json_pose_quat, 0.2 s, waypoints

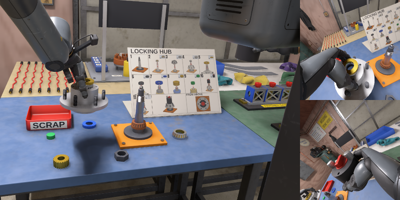R 351 -350 346, 41 88 -26, 91 -42 -1, 77, tips 10 1 123, 28 93 125, 6 95 124, -17 96 121. L 508 216 201, -10 -32 -94, -96 29 1, 75, tips 12 -1 124, 28 -92 125, 6 -93 125, -14 -43 56. Base. Camera -294 539 505, 76 -55 -36, -56 -83 8
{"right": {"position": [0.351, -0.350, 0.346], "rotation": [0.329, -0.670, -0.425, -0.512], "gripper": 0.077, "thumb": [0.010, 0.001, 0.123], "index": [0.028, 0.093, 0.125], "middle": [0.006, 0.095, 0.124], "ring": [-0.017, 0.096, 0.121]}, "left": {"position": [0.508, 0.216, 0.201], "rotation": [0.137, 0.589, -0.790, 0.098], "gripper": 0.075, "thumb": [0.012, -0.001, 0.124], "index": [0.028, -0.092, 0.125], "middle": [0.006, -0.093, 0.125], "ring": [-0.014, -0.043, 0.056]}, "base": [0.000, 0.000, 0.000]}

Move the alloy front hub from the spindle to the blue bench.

{"right": {"position": [0.347, -0.352, 0.348], "rotation": [0.324, -0.670, -0.431, -0.511], "gripper": 0.062, "thumb": [0.018, 0.043, 0.119], "index": [0.026, 0.069, 0.125], "middle": [0.006, 0.081, 0.123], "ring": [-0.016, 0.090, 0.121]}, "left": {"position": [0.507, 0.222, 0.173], "rotation": [0.128, 0.607, -0.777, 0.101], "gripper": 0.061, "thumb": [0.019, -0.042, 0.119], "index": [0.026, -0.072, 0.125], "middle": [0.006, -0.072, 0.122], "ring": [-0.013, -0.043, 0.056]}, "base": [0.000, 0.000, -0.001]}
